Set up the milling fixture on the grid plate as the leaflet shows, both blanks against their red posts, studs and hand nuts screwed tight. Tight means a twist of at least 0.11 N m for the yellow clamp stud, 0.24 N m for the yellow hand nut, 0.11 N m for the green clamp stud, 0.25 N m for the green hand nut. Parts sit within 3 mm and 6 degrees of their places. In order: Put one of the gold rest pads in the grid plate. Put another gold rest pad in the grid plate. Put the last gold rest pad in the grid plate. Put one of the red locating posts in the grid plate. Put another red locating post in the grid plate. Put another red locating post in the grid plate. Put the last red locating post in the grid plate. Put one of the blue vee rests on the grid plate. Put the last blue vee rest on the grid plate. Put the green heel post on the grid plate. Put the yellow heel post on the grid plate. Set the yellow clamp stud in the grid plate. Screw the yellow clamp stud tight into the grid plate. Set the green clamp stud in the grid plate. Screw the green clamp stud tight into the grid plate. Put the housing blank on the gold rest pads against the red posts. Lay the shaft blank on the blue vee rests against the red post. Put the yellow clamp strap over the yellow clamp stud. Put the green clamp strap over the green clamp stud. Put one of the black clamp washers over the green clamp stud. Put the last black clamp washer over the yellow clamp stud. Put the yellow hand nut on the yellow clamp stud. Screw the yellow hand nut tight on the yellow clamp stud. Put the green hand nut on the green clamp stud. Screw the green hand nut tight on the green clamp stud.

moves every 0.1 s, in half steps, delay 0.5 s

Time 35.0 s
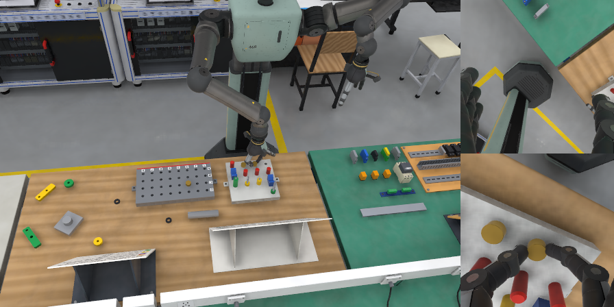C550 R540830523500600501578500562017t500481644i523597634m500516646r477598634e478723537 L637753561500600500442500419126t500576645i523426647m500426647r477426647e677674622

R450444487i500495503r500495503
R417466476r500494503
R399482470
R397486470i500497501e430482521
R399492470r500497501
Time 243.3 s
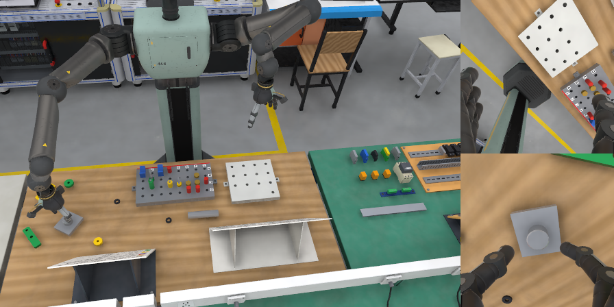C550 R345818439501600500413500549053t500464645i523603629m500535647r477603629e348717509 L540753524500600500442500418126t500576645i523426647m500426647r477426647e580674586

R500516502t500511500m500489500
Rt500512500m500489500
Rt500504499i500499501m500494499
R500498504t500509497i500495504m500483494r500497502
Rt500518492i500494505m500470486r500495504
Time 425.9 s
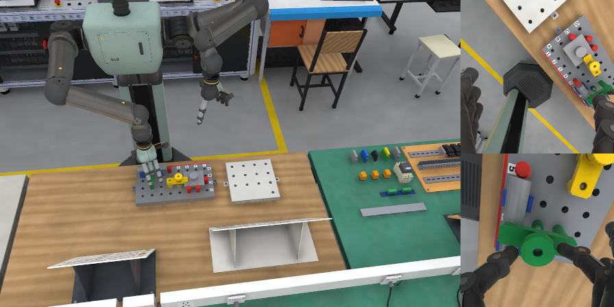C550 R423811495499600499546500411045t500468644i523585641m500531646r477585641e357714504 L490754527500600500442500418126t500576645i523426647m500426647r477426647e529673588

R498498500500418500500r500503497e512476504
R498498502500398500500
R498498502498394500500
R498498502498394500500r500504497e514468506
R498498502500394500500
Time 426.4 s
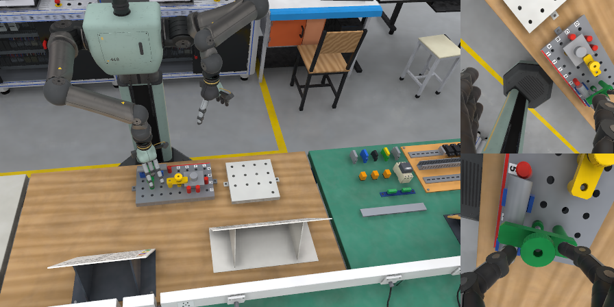C550 R423811495499600500551500414048t500466645i523602630m500532647r477600632e356714504 L490754527500600500442500418126t500576645i523426647m500426647r477426647e529673588

R498498500500394500500r500502498
R496498502500394500500
R498498502500394500500e518470510
R500498502500394500500
R498498502500394500500
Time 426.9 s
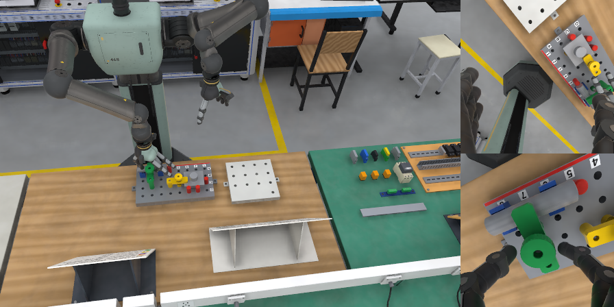C550 R423811495499600499600501492048t500466645i523603629m500532647r477602630e359707505 L490754527500600500442500418126t500576645i523426647m500426647r477426647e529673588

R498498502500394500500e520468514
R498498502498392500500e514478510
R498498502498394500500e502496502
R498498502500394500500e504500502
R498498500500396500500e500500500
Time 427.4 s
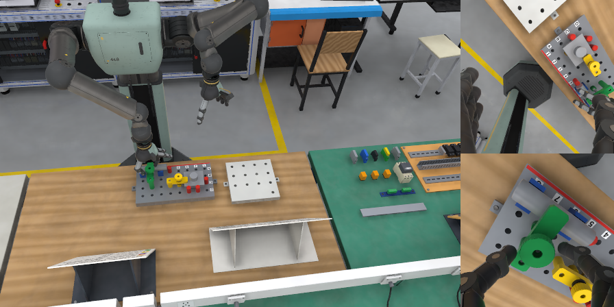C550 R423811495499600500560501580048t500466645i523603629m500532647r477603629e363699507 L490754527500600500442500418126t500576645i523426647m500426647r477426647e529673588

R498498500500394500500e502502500
R498498502500392500500e500500500
R498498502500394500500e502504500
R496498502500394500500e502504500
R498498502500394500500e502502500
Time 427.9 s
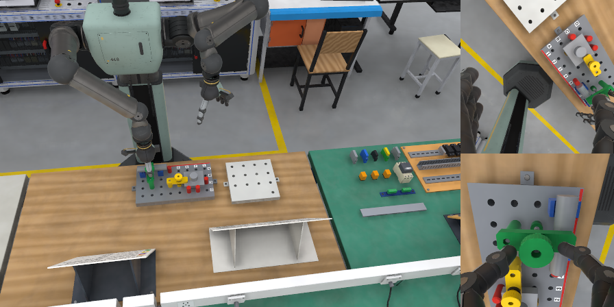C550 R423811495499600499464500593048t500466645i523603629m500532647r477603629e365694509 L490754527500600500442500418126t500576645i523426647m500426647r477426647e529673588

R498498502498394498500t500502500m500498500e502502500
R498500502498394498500t500505500m500495500e502502500
R496498502500398500500t500508500m500491500e504500502
R498498502500434500500t500511500m500494500
R498498502500476500500t500505500m500494500
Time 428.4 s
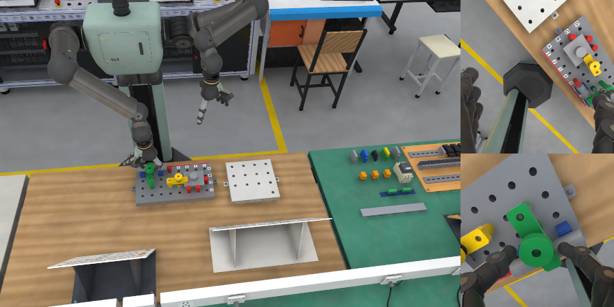C550 R423811495499600500402499519048t500466645i523603629m500532647r477603629e365694509 L490754527500600500442500418126t500576645i523426647m500426647r477426647e529673588

Rt500503499m500493498
Rt500513496i500497502m500477492r500495504
R496500502500506500500t500522491i500494505m500464484r500494505
R498498502500540500500t500526489i500494505m500461480r500494505
R498498502500582500500t500527488i500494505m500461480r500494505
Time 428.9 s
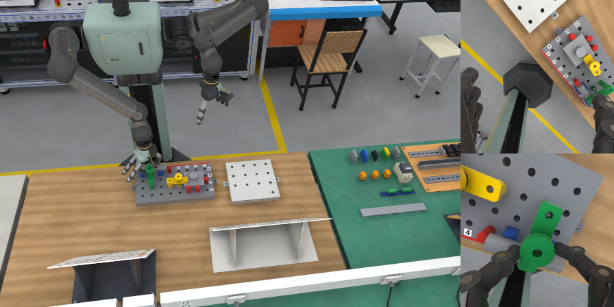C550 R423811495499600500418499443036t500473645i523603629m500526647r477603629e366693509 L490754527500600500442500418126t500576645i523426647m500426647r477426647e529673588

R498498502500602500500t500527489i500494505r500494505
R496498502500604500500i500493505r500493505
R496498502500608500500t500526489i500493505m500460480r500493504
R496498502500606500500i500496503r500494504
R496498502500606500500i500497502r500493504
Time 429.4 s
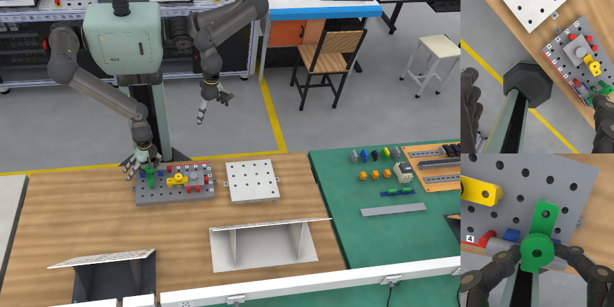C550 R423811495499600500408499462032t500474645i523597634m500524646r477597634e365694509 L490754527500600500442500418126t500576645i523426647m500426647r477426647e529673588

R496498502500604500500i500499500r500493504
R496498502500604500500r500496502e494526496
R496498502500606500500i500499501r500497501
R496498502498606500500i500495503r500497501e494516496
R496498502500606500500i500496502r500497501e498506498
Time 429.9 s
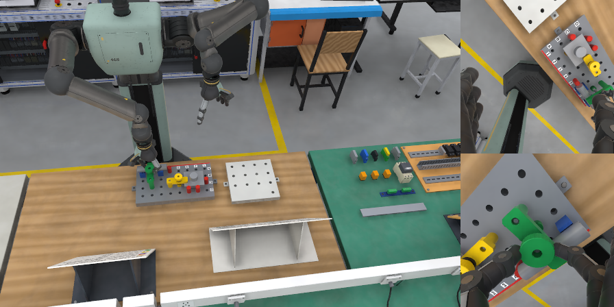C550 R423811495499600500418499557032t500474645i523589640m500524646r477588640e360704505 L490754527500600500442500418126t500576645i523426647m500426647r477426647e529673588

R496498502500606500500i500501499r500497501e502502500
R496498502500606500500e502500500
R496498502500606500500e502496500
R496498502500604500500e502502500
R496498502500606500500e502498500
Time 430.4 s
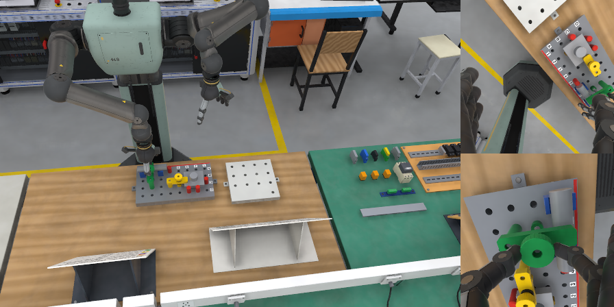C550 R423811495499600499503501600032t500474645i523585643m500524646r477580644e358711504 L490754527500600500442500418126t500576645i523426647m500426647r477426647e529673588

R496498502500604500500
R496498502500588500500e502504500
R496498502500570500500e506492502
R496498502500558500500
R496496502500554500500
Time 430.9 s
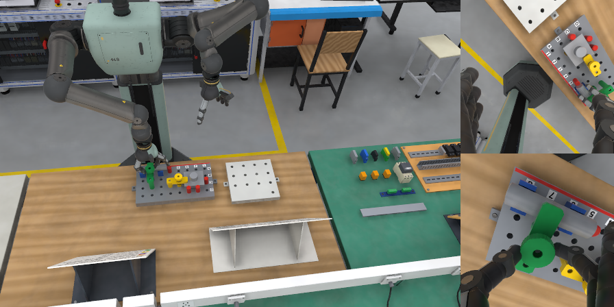C550 R423811495499600500585501552032t500475645i523584643m500524646r477578645e357711504 L490754527500600500442500418126t500576645i523426647m500426647r477426647e529673588

R496498502500542500500e502500500
R496498502500530500500
R496498502500522500500e506494502
R496498502500520500500
R496498502500520500500e506494502
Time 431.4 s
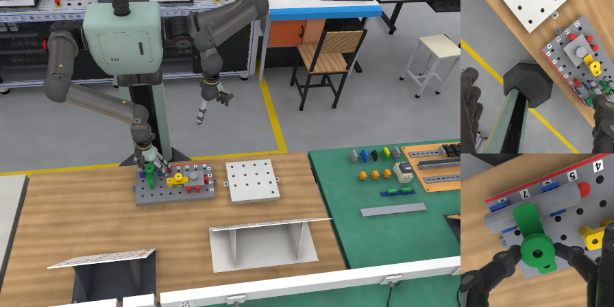C550 R423811495499600500599501484032t500475644i523584643m500524647r477578645e357711504 L490754527500600500442500418126t500576645i523426647m500426647r477426647e529673588

R496498502500520500500
R496498502498514502500
hold
R496498502500504500500
hold
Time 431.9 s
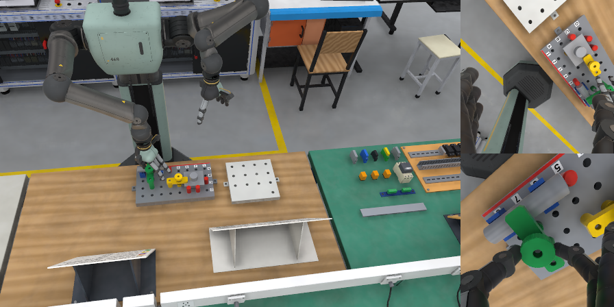C550 R423811495500600500591500459032t500475644i523584643m500525647r477578645e357710504 L490754527500600500442500418126t500576645i523426647m500426647r477426647e529673588

Rt500521492m500467485
Rt500508498i500502499m500486496
R496496502t500499500i500501500m500500501
Rm500499500
Rt500499500m500499500
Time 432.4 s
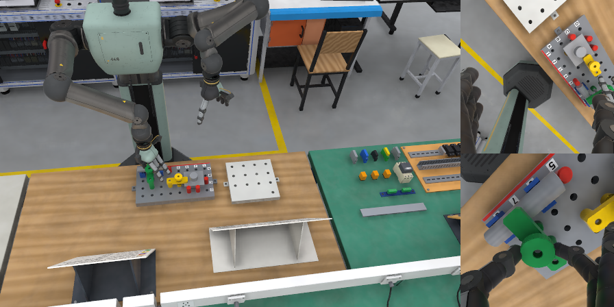C550 R423811495499600499589500454032t500475644i523584643m500525647r477578645e358710504 L490754527500600500442500418126t500576645i523426647m500426647r477426647e529673588

Rt500499500i500499500m500499499
Rt500497500i500503498m500501499r500505498
Rt500493500i500508495m500505499r500510495
Ri500513491m500505499r500514492
Rt500496500r500514492
Ri500505496m500501500r500512492
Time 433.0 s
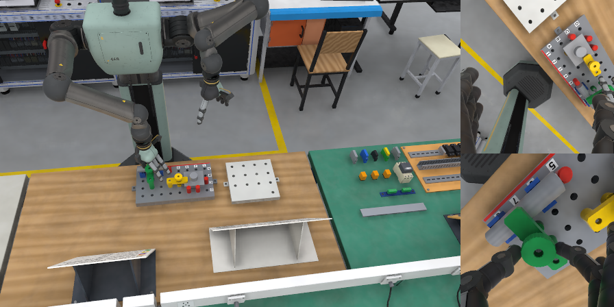C550 R423811495499600500589501454037t500473645i523584643m500528648r477578645e357710504 L490754527500600500442500418126t500576645i523426647m500426647r477426647e529673588

Ri500504497r500510492
Rm500499500r500505496
Ri500504497r500503498
R498496502i500504496r500503497
R496476502500498500500i500504496r500504496
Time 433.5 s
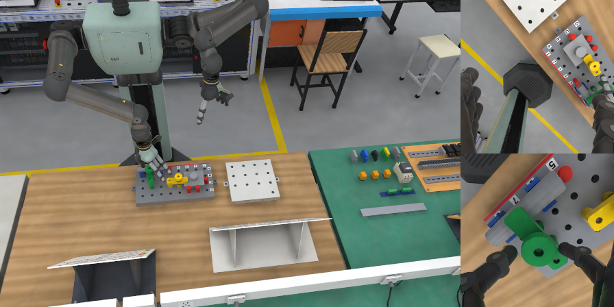C550 R423811495499600500588501453048t500467645i523593637m500533646r477594636e357710504 L490754527500600500442500418126t500576645i523426647m500426647r477426647e529673588

R494456506500496500500t500498500m500501500e496466502
R480456520500484500500t500496500i500506495m500503500e482460500
R467466537500470500500t500498500m500501500r500501499e470466499
R459474545500464500500t500496500m500504500
R457476545500462500500t500498500m500502500
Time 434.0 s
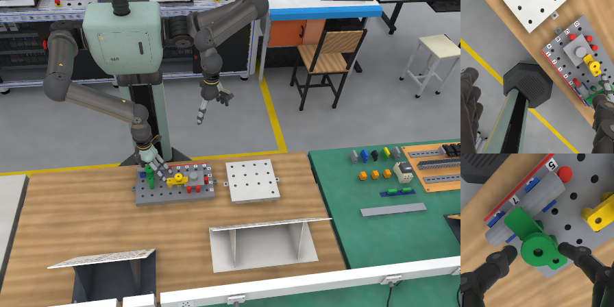C550 R423810495499600500589501454047t500467645i523597634m500532646r477599632e357710504 L490754527500600500442500418126t500576645i523426647m500426647r477426647e529673588

R457478545500464500500t500495500m500505500
R457480545500462500500t500498500m500501500
R457484547502462500500t500496500m500504500
R457486547502464502500t500498500m500501500
R459488545500466502500t500495500m500505500e474480503
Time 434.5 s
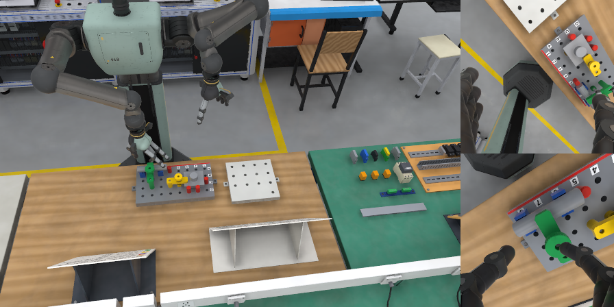C550 R416801502499600499597500475053t500464645i523602630m500535646r477602629e351701504 L490754527500600500442500418126t500576645i523426647m500426647r477426647e529673588

R463490539500470500500t500493500m500507500e478482504
R476494524500482500500t500491500m500509500
hold
R498498502
hold
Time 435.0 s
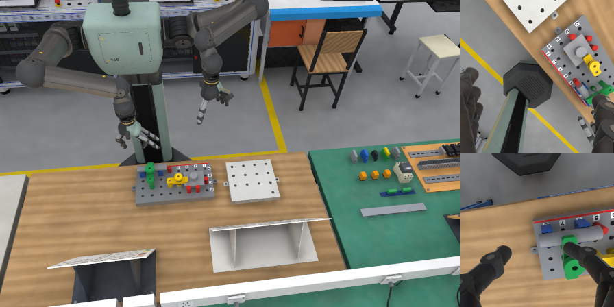C550 R405797515499600499599501510061t500460645i523602629m500538646r477602629e341696504 L490754527500600500442500418126t500576645i523426647m500426647r477426647e529673588

hold
hold
hold
hold
hold
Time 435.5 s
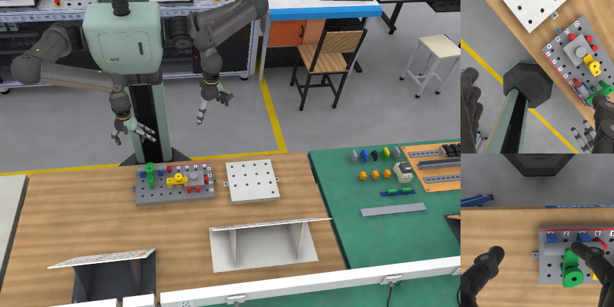C550 R401796519499600499598501521078t500451645i523602629m500547646r477602629e338693505 L490754527500600500442500418126t500576645i523426647m500426647r477426647e529673588

hold
hold
hold
hold
hold
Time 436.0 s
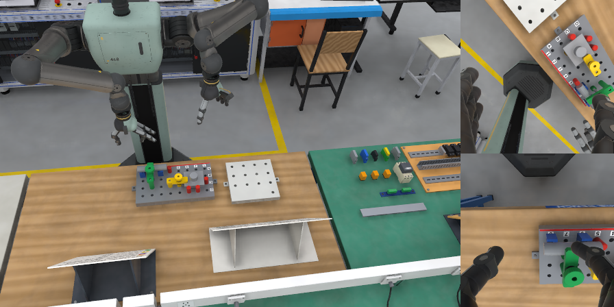C550 R401796519499600499598501521079t500451645i523602629m500547646r477602629e338693505 L490754527500600500442500418126t500576645i523426647m500426647r477426647e529673588

hold
hold
hold
hold
hold
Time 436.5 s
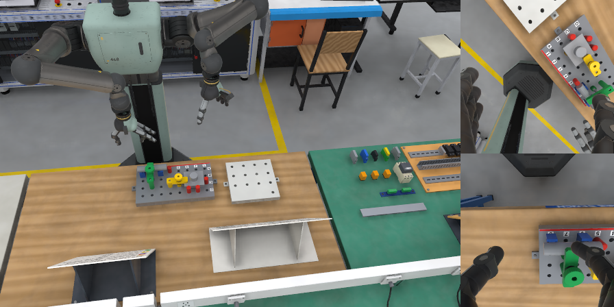C550 R401796519499600499598501521079t500451645i523602629m500547646r477602629e338693505 L490754527500600500442500418126t500576645i523426647m500426647r477426647e529673588

done
